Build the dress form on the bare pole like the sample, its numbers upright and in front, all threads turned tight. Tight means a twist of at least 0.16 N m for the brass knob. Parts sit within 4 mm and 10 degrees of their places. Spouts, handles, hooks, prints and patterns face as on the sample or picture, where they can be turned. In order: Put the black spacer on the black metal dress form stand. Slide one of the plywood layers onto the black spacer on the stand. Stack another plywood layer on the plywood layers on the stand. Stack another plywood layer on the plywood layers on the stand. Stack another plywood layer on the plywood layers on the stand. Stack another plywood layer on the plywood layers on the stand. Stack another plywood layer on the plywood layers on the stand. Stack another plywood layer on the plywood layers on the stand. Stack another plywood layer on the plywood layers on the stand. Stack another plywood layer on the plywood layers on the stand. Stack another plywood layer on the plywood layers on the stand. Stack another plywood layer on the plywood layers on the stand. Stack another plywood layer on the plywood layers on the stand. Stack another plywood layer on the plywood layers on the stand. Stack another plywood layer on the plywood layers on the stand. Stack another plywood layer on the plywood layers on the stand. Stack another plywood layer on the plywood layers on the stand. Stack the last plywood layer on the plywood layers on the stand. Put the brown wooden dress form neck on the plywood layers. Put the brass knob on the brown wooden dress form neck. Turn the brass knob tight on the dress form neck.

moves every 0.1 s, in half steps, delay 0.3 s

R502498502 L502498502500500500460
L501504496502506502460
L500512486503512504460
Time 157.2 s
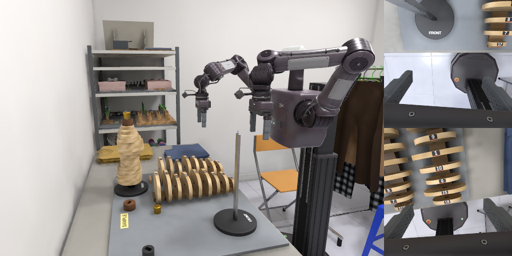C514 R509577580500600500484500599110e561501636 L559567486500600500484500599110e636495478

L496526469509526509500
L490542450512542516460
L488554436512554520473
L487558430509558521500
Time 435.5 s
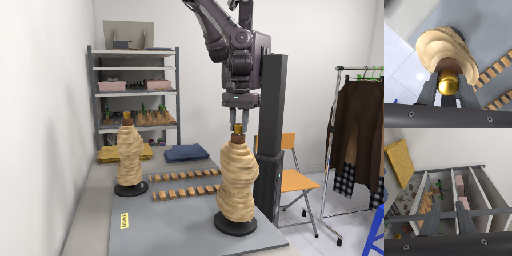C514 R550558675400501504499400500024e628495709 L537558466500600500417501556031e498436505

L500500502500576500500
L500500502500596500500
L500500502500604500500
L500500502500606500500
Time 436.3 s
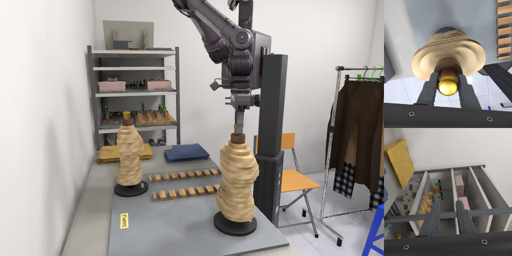C514 R550558675400501504499400500024e628495709 L537558466500600500511500599031e492441504

L500500502500606500500
L499500504500606500500
L499500504500606500500
L501500504500606500500
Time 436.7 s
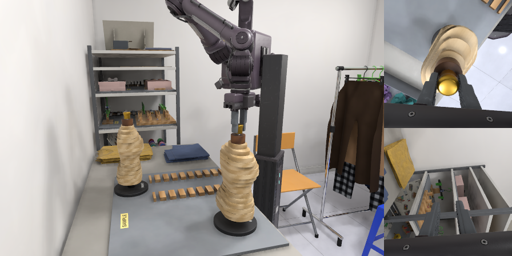C514 R550558675400501504499400500024e628495709 L537558466500600500580500559031e488446503

L501498504500608500500
L501498504500608500500
L501498504500606500500
L501498504500606500500
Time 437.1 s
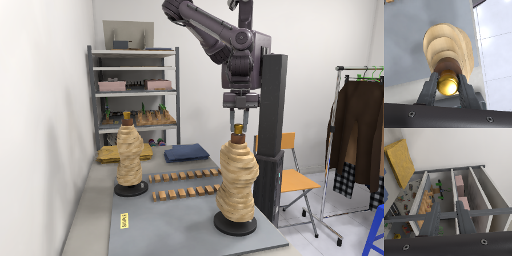C514 R550558675400501504499400500024e628495709 L537558466500600500598500482031e484450502

L502498502500606500500
L502498502500606500500
L502498502500606500500
L502498502500606500500
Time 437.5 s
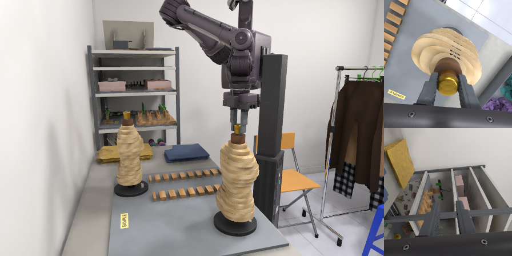C514 R550558675400501504499400500024e628495709 L537558466500600500554500416031e482454502

L502498502500608500500
L502498502500608500500
L502498502500606500500
L502498502500606500500
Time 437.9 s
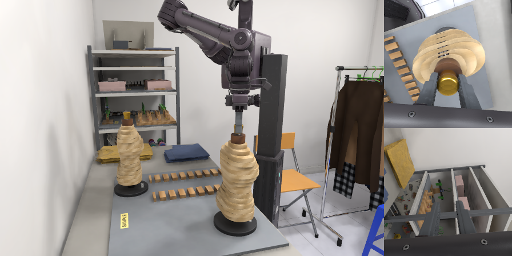C514 R550558675400501504499400500024e628495709 L537558466500600500476500403031e480458502

L502498502500606500500
L502498502500604500500
L502498500500584500500
L502498500500560500511
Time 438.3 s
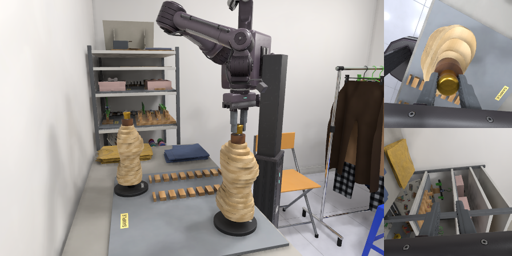C514 R550558675400501504499400500024e628495709 L537558466500600500413500451031e479460502

L502498502500534500500
hold
hold
hold
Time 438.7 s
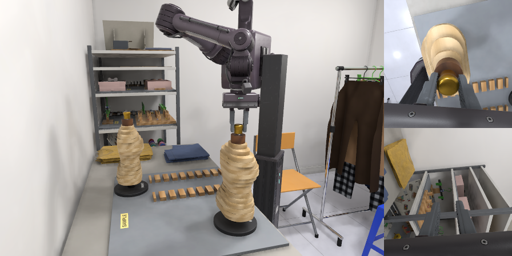C514 R550558675400501504499400500024e628495709 L537558466500600500400500505031e478463501

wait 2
L500500498500478502500
L500500498500450500500
L502500500500424500500
L502500502500404500500e502496500
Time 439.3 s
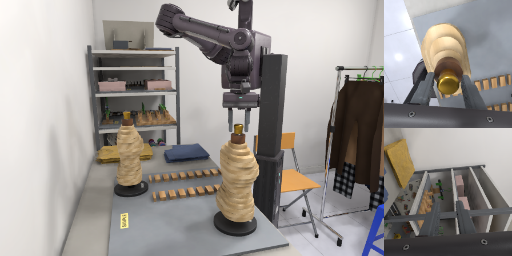C514 R550558675400501504499400500024e628495709 L537558466501600500400501507042e478463501

L502498500500396500500
L502498500500394500500
L500500500500392500500
L500500500500392500500
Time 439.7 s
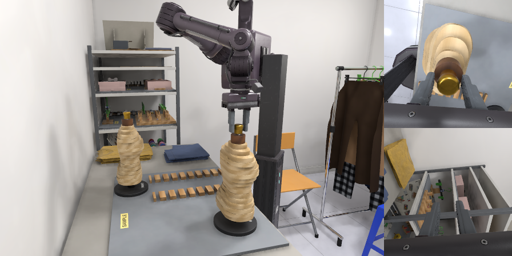C514 R550558675400501504499400500024e628495709 L537558466500600500411500454042e479461501

L502498500500392500500
L502498500500394500500
L502500500500394500500
L502500500500392500500
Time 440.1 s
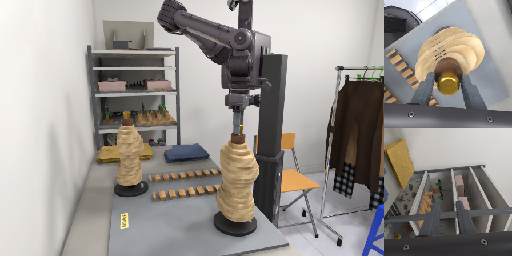C514 R550558675400501504499400500024e628495709 L537558466500600500473500404042e480459502

L500500500500392500500
L502500500500392500500
L502498500500394500500
L500498500500394500500
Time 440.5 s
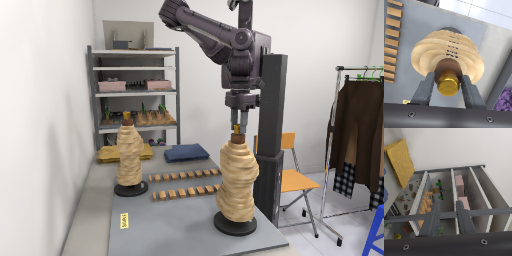C514 R550558675400501504499400500024e628495709 L537558466500600500552500414042e482455502

L500500500500392500500
L502500500500392498500
L502498500500394498500e510486503
L500498500500394500500
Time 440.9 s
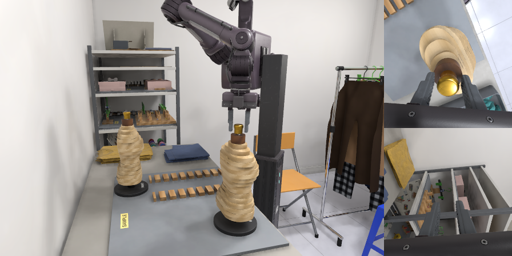C514 R550558675400501504499400500024e628495709 L537558466500600500598500480042e484451502

L500500500500392500500
L502500500500392500500
L502498500500394500500
L500498500500394500500
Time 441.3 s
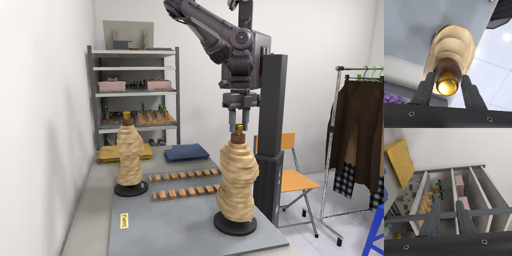C514 R550558675400501504499400500024e628495709 L537558466500600500582500558042e487447503

L500500500500394500500
L502500500500392500500e518482502
L502500500500392500500
L502500500500398500460
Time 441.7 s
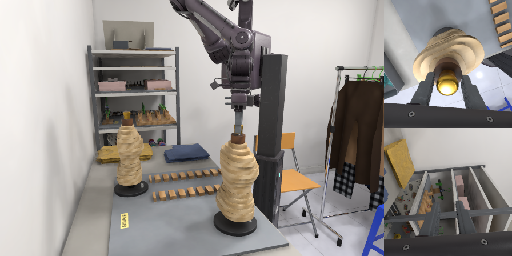C514 R550558675400501504499400500024e628495709 L537558466500600500513500599042e491442504

L500500500500424500460
L500500500502452500460
L500500500502470500500
L500500500500482500468
